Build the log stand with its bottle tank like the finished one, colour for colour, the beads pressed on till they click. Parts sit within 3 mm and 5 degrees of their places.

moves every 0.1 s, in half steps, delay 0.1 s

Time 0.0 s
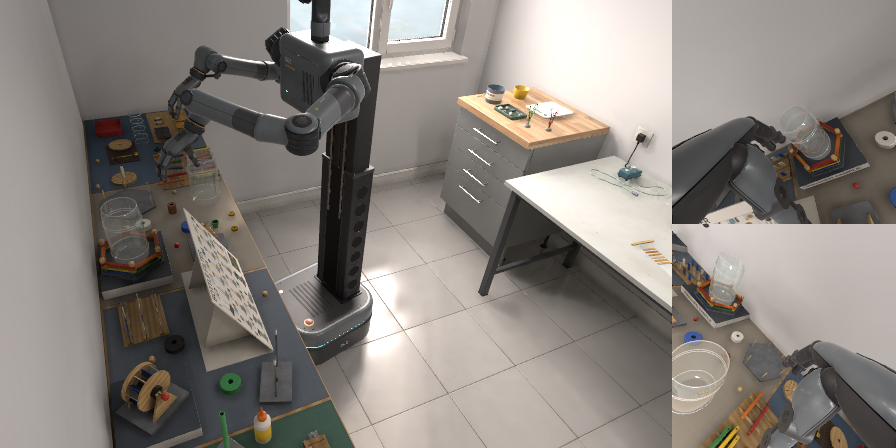C537 R369707689501600500422500438096t517487622i529606624m506607625r482607621e455685756 L388702576500600500579500561096t517513622i529394623m506393625r482393621e486651544

hold
L507500492500498500500
L519500481500496500500
L536500464500492500500
L554500443500486500500
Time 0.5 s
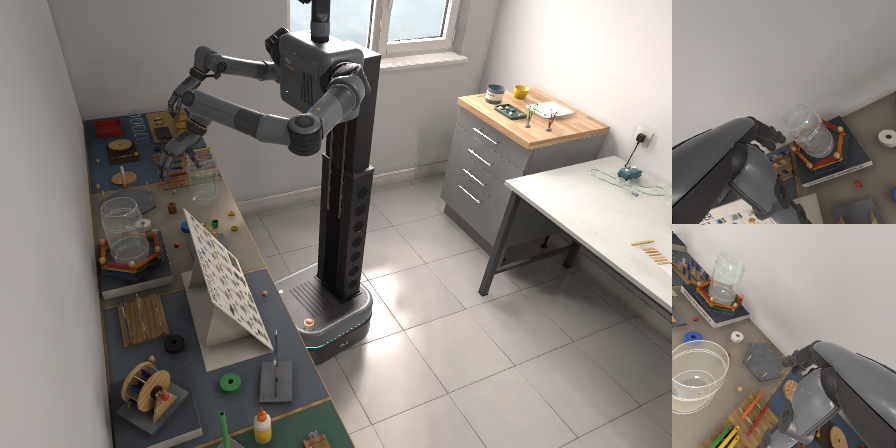C537 R369708689501600500422500438096t517487622i529606624m506607625r482607621e455685756 L391702573500600500578500563096t517513622i529394623m506393625r482393621e488651543

L567498431500482500500
L573498426500482500500
L573500426500482500500
L573500426501482498500
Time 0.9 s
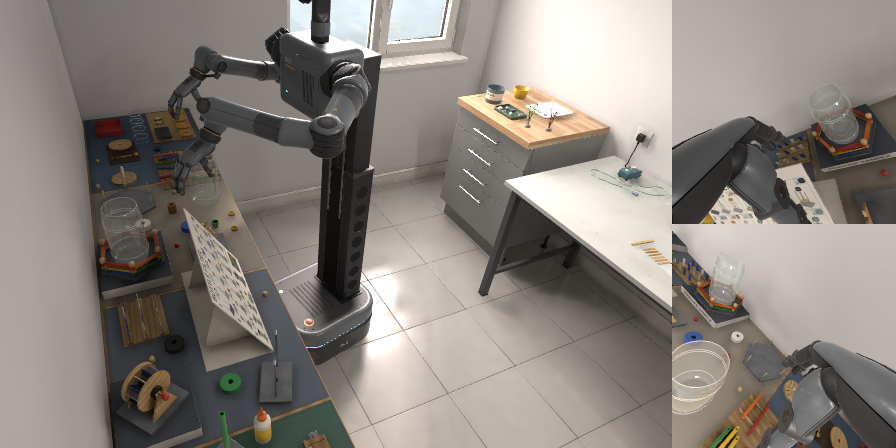C537 R369707689501600500422500438096t517487622i529606624m506607625r482607621e455685756 L405701558499600500569500572096t517513622i529394623m506393625r482393621e502648537

L571500428499482497500
L571500426498482499500
L571500426500482500500
L574500425501482498500
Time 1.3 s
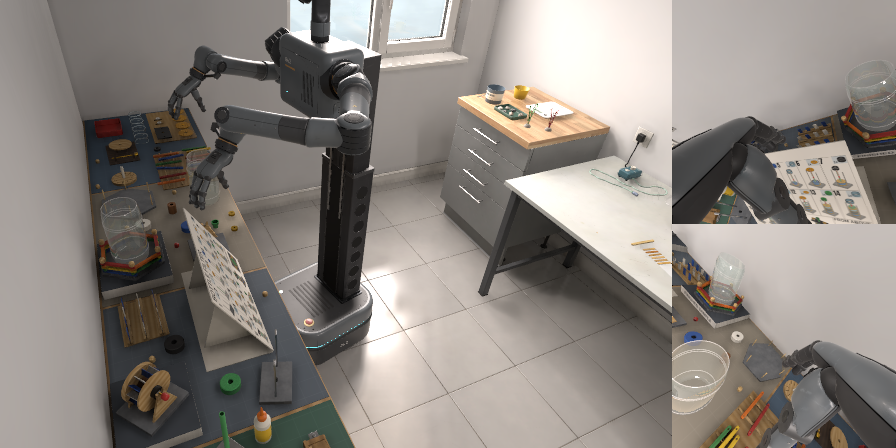C537 R369707689501600500422500438096t517487622i529606624m506607625r482607621e455685756 L421702542499600500558501581096t517513622i529394623m506393625r482393621e520644535

L574500425501482498500
L573500426500482500500
L571500428498482499500
L567498431499484497500
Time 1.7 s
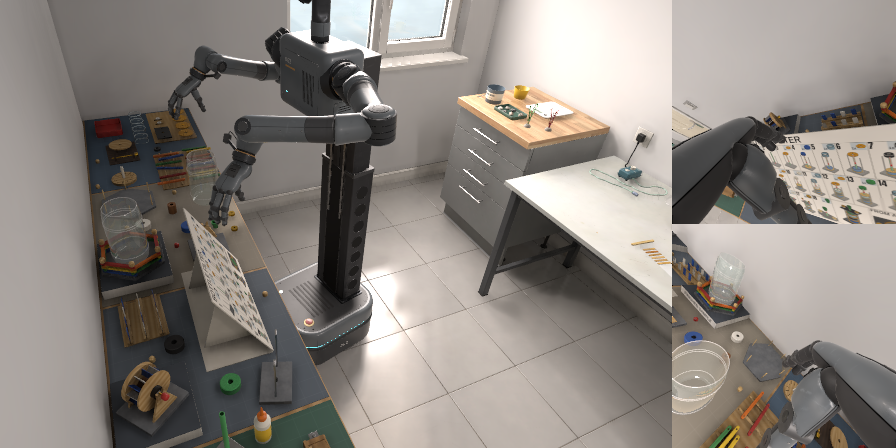C537 R369707689501600500422500438096t517487622i529606624m506607625r482607621e455685756 L437702525499600500547500588096t517513622i529394623m506393625r482393621e535637536

L555498441501486498500
L538500458500490500500
L521500478500494500500
L507500492
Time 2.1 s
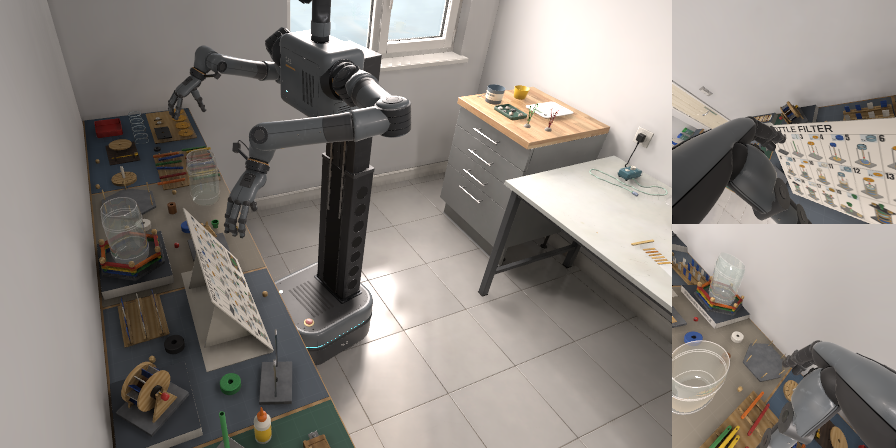C537 R369707689501600500422500438096t517487622i529606624m506607625r482607621e455685756 L448702514500600500538500592096t517513622i529394623m506393625r482393621e545632539

hold
hold
hold
B500500502
B500500507
